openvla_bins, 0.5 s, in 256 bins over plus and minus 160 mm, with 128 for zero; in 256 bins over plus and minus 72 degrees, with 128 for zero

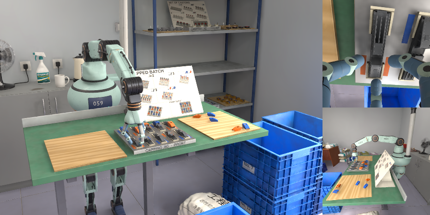R -107 149 1446, 5 96 27, 100 -6 0, 41, tips 0 -29 147, 24 15 146, -25 14 146. Base. Camera 603, -1 -96 -29

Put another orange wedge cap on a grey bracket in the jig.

135 100 130 128 123 126 74 128 128 128 128 128 128 128 128 128 128 128 128
